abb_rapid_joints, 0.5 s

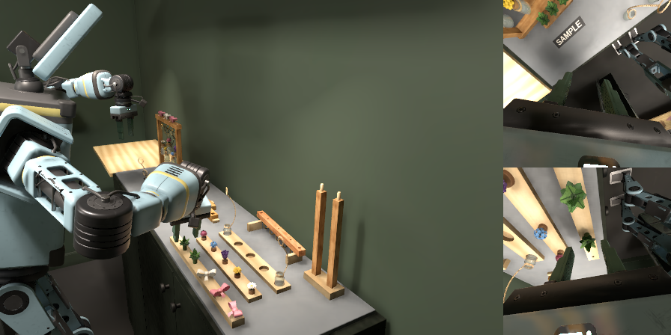R joints 65 75 -62 121 94 -75 -48, 358 -300 83, 0 35 -94, -100 0 0, 46. L joints 135 75 -110 122 -75 96 -3, 348 362 235, -1 -1 -100, -76 -65 2, 51. Torso joints 502. Base. Camera 45 -1235 602, 46 83 -31, 87 -49 1
T_ROB_R: MoveAbsJ [65.4,74.8,-61.9,121.2,94.0,-74.6,-48.0], vmax, fine, tool0;
T_ROB_R: g_MoveTo 46.3;
T_ROB_L: MoveAbsJ [134.9,74.5,-109.6,121.7,-74.8,96.4,-3.2], vmax, fine, tool0;
T_ROB_L: g_MoveTo 50.5;
Set_torso [502.4];
Set_base [0.0,0.0,0.0];

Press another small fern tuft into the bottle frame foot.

T_ROB_R: MoveAbsJ [62.5,72.6,-63.8,120.9,89.7,-71.5,-46.6], vmax, fine, tool0;
Set_base [0.0,0.1,0.0];
